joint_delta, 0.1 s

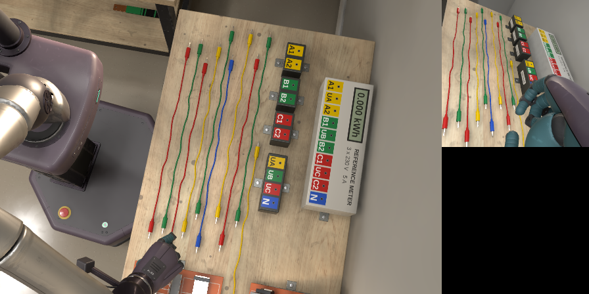R joints 72 39 35 99 15 64 -113, 393 -211 237, -7 3 -100, 41 91 0, 12, tips 17 27 106, 18 66 108, 6 43 74, -10 40 66, -21 39 60. Torso joints 794. Base. Camera 540 -175 1435, -7 19 -98, 96 28 -2

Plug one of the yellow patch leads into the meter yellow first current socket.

R422576504446383579415503t499498500i500499500m500500501r500500500l500500499 B500500500
